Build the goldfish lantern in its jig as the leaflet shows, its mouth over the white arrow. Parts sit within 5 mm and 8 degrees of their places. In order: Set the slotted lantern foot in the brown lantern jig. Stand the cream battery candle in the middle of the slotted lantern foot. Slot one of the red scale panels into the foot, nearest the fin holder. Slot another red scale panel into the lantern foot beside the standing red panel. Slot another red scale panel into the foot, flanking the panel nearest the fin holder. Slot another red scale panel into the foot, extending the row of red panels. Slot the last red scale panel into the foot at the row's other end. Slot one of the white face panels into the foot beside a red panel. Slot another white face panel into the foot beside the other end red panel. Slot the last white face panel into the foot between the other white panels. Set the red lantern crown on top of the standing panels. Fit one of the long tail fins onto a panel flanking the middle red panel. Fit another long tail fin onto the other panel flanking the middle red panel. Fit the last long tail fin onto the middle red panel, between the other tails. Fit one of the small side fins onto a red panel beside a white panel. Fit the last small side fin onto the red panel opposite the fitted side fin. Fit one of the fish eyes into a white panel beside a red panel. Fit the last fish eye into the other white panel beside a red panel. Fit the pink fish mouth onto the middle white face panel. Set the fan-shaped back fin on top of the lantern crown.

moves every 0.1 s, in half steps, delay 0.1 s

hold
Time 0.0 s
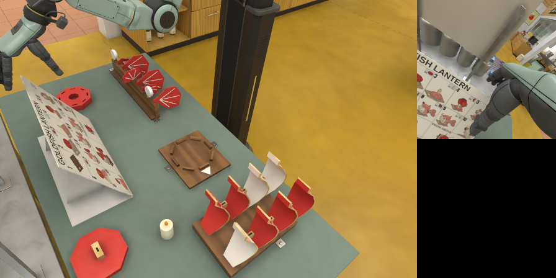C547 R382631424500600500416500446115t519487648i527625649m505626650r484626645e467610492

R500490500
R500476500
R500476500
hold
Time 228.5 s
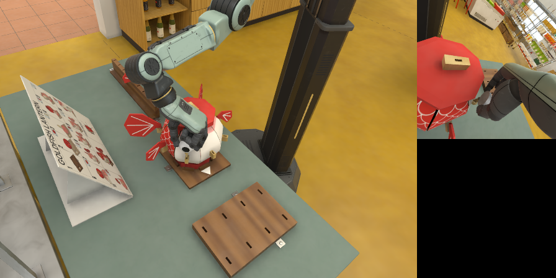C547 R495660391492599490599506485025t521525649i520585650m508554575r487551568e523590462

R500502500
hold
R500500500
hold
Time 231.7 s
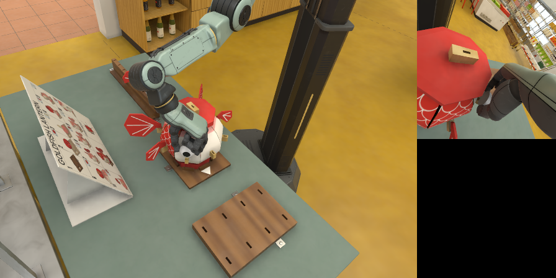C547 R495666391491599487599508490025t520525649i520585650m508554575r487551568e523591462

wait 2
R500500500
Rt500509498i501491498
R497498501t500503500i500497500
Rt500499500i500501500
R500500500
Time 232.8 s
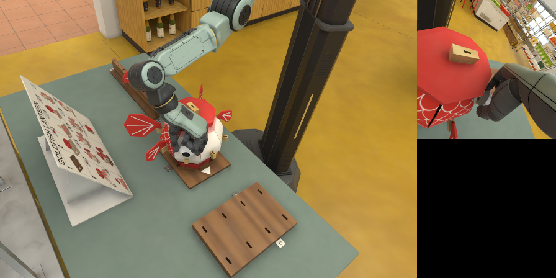C547 R495666391491599487599508490029t520522649i520588650m508554575r487551568e523590462

Rt500496500i500506500m500498508r500498507
Rt500499500i500503500m500498509r500497508
R499498502m500499508r500499507
R502480504m500500506r500500505
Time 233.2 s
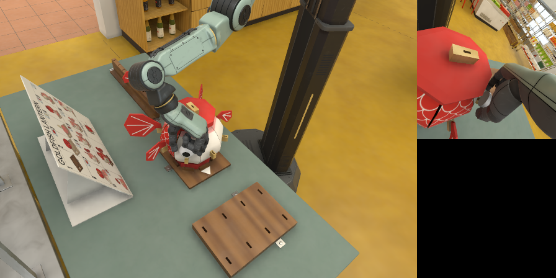C547 R495666391491599487599508490034t519519649i520593650m508552584r487548575e523590462

R503458506500502500500r500500503
R497442510500508500500
R485434514500518500500
R472434528500530500500
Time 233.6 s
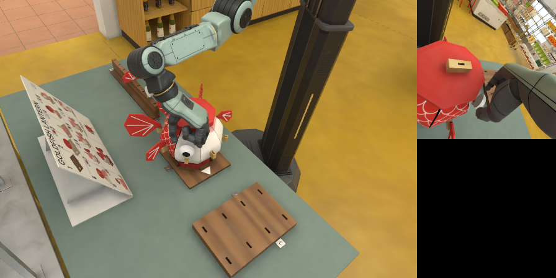C547 R495655393490599487599508486034t520519649i520593650m508552589r487548579e524594465

R462436540497538501500
R457448561494538499500m500500501
R457466584489536496500
R461482602485534494500
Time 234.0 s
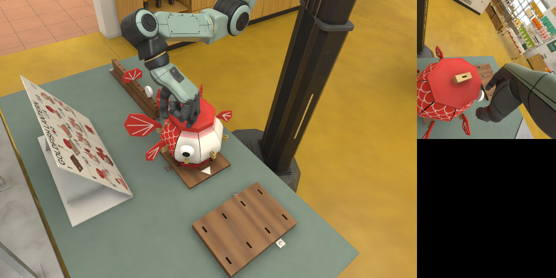C547 R485642406487598485590506457034t519519649i520593650m508552590r487548579e525603479

R466494610484532495500
R470504610487530499500
R473508609488530500500
R474514608492528502500
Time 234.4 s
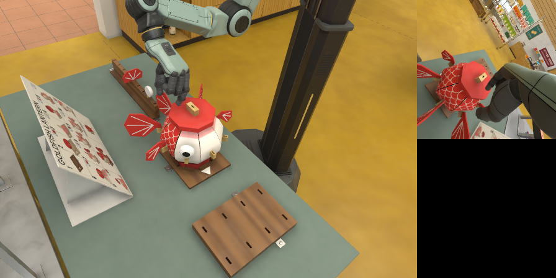C547 R479642427484596478579499439034t520519649i520593650m508552590r487548579e529611494

R470520606494524503500
R467528604495520504500
R464536600498518503500
R465542595501514503500
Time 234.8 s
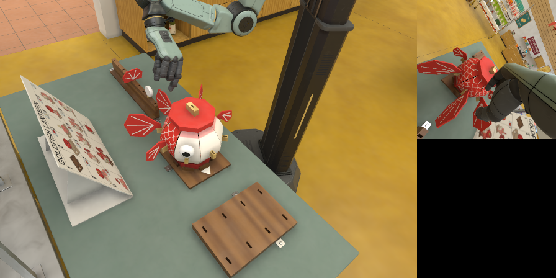C547 R472646450478595476567497426034t520519649i520593650m508552590r487548579e537617508

R461546593502510504500
R459550590502508504500
R458556587502506504500
R461560579503504502500
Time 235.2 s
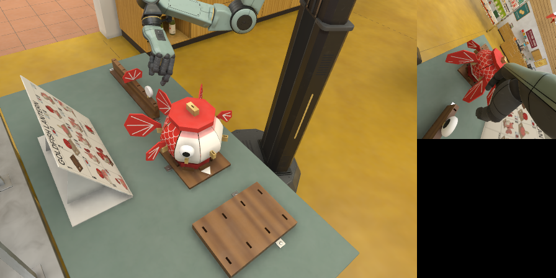C547 R462658472474594477562498421034t520519649i520593650m508552590r487548579e538618517

R462560568505502503500
R469552544
R481542517
R490526501502502501500
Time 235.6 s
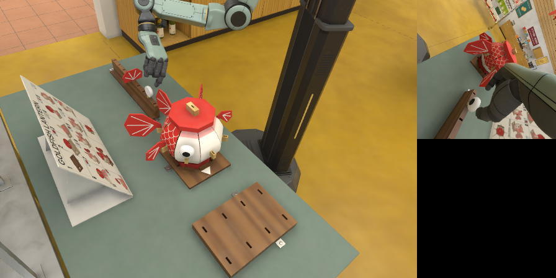C547 R456669482473594479561500421034t520519649i520593650m508552590r487548579e535617519

R497510498
hold
R500500500
hold
hold
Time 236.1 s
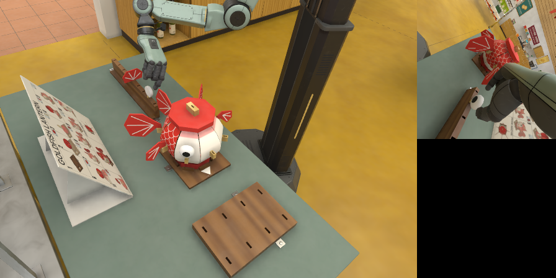C547 R455671482473594480560500420034t520519649i520593650m508552590r487548579e534617519

hold
R500502500
R497514498
R493528496
R492536493
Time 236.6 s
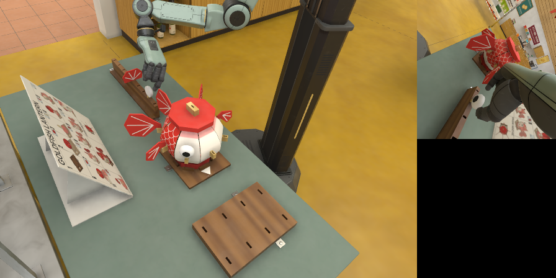C547 R455673482473594480560500420034t520519649i520593650m508552590r487548579e534617519

R491536492t500502500i500497500
R494526494t500505500i500494500
R497512498t500505500i500494500
R498506499t500505500i500494500
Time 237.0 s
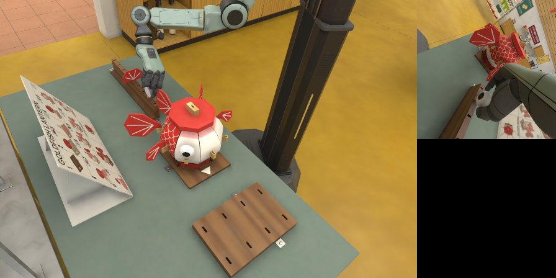C547 R453680480473594480560500420028t520523649i520588650m508552590r487548579e531616518

R498504499t500505500i500493500
R498504499t500500499i500497499
Rt500504499i500494499m500500499
R500502500t500510498i501491498m500500496r500500497
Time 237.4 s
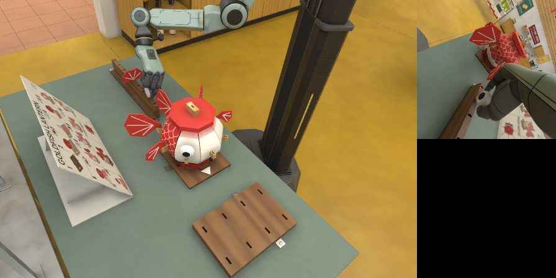C547 R453681480473594480560500420026t519524649i520585650m508552590r487548579e531615518

Rt501513498i502488498r500500496
Rm500500496
Rt501513498m500500496r500500497
R500498500m500500496r500500497
